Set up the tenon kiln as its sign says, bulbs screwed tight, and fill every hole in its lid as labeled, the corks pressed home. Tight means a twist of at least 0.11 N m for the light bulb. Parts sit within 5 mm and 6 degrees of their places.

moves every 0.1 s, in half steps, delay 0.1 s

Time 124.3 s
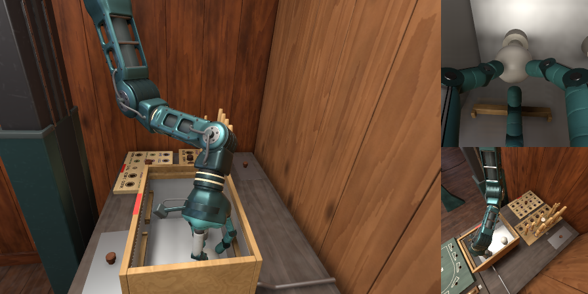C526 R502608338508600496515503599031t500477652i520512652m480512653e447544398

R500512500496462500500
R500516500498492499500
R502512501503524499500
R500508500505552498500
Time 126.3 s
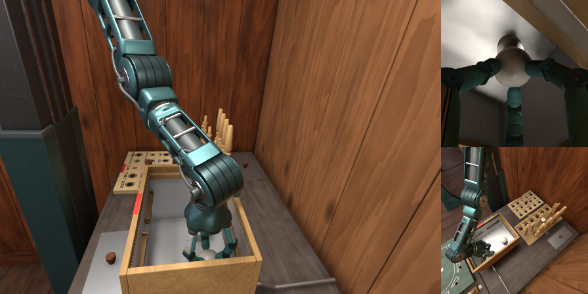C526 R503610337508600495507494400032t500473655i520511652m480512652e460529372

R498506504511612496500
R498506504511612494500t500503498
R498506504511612494500t500504498
R498506504511612496500t500504498i499500500
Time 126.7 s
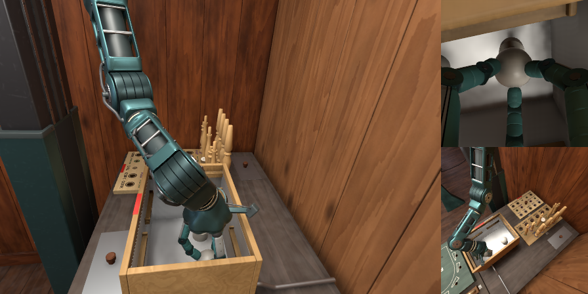C526 R502611337508600495431502427032t500473654i519511652m479512652e449538382

R498506504509612495500t500505498
R498506504509612495500m501499500
R498506504509606495500t500504499i500500501
R498508504509600495500t500504499i501500501m502499500
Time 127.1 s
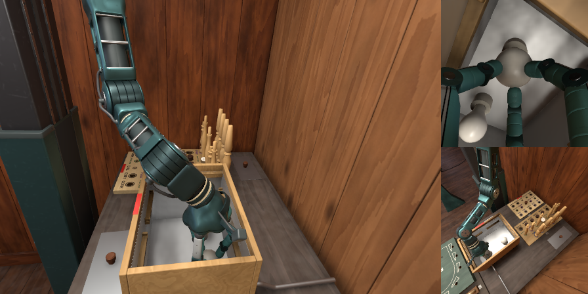C526 R502610337507600496400507501031t500476652i519511652m479512653e442544394

R498508504507588494500
R501506503506572496500
R501506503505546498500i502501501
R501508503503520499500m503498499
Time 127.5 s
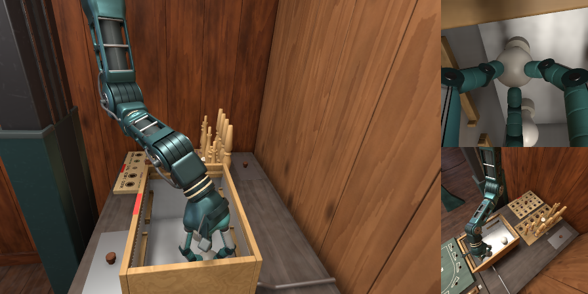C526 R502610338508600496418509556030t500477652i519511652m478513653e440545399

hold
Rm504498499
R499506502t500501500i502501502
R499498502
R498488504
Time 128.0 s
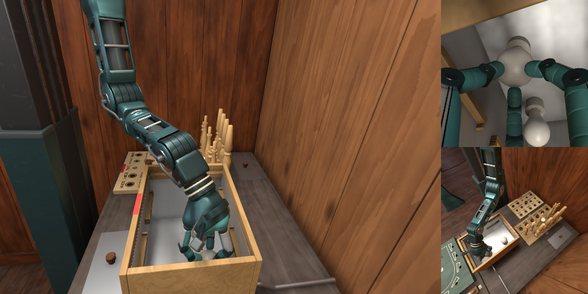C526 R502610338508600495420509560031t500477652i521512653m479512653e440545399

R499486502499484502500t500501500
R497492501497458503500t500499500i499500499m500500499
R497498501497432503500t500498500m499501500
R500500500494412504500m498501500
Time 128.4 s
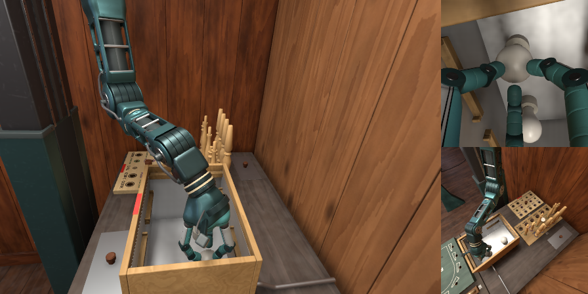C526 R502608338507600496410508542029t500478652i521512653m481511652e440545398

R501500498492400503500
R501500498492392503500
R502500496491390505500
R501500498491388505500
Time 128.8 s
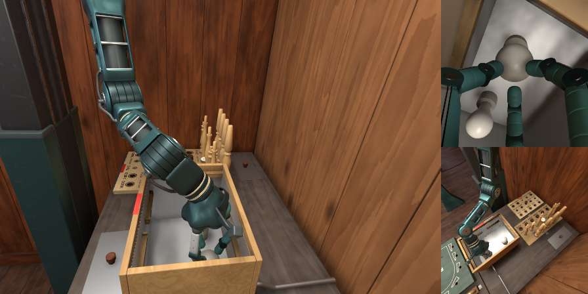C526 R502608338508600496406506468031t500476652i521512653m480512652e445541387

R500500500491388505500
R500498500493390506500
R501498498493390506500
R501500498491390505500
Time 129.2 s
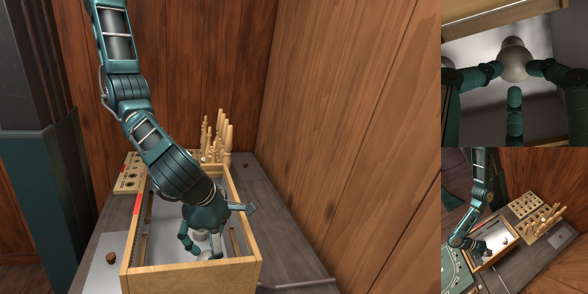C526 R502608338508600495460499408031t500476652i521512653m480512652e455533375

R502500501491390505500
R501498503493388506500
R502498501493390506500
R502500501491390505500
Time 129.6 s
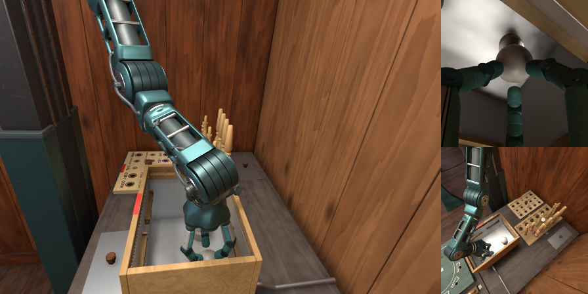C526 R502608338508600496542493409031t500476652i521512653m480512652e465525371

R501500503491390505500
R499500502491390505500
R500500500491390505500
R500500500489390504500
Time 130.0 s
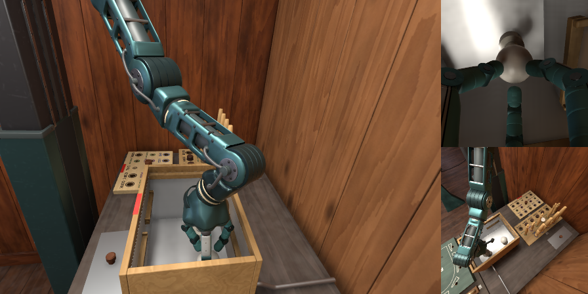C526 R502608338508600496595491470031t500476652i521512653m480512652e468528378

R499500502489390504500
R499500502491390505500
R499500502491390505500
R499500502489388504500
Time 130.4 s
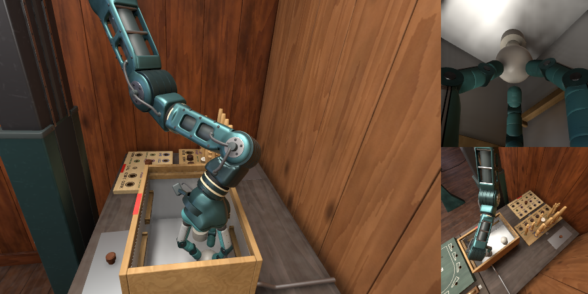C526 R502608338508600497586495550031t500476652i521512653m480512652e460537389

R499500502489390504500
R497500501491390505500
R498504499492402503500
R500506500493420501500
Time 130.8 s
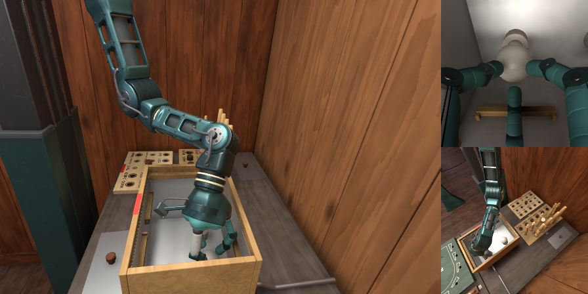C526 R502608338507600497522502598031t500476652i521512653m480512652e448543397

R500510500495448502500
R501516498497478501500
R500516500501508498500
R502508501503538497500
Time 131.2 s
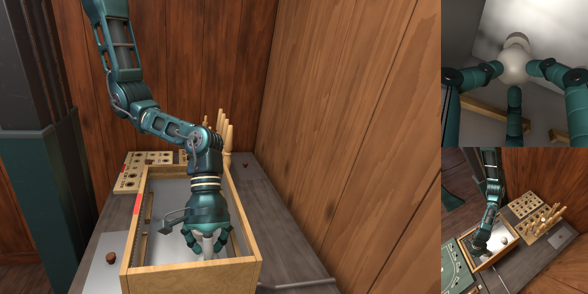C526 R502611338508600496491505600031t500477652i521512653m480512652e446544399

R500506500505568498500m500500501
R500506500508594497500t500500501i499500500
R502506501510608498500m500500501
R500508500510612498500
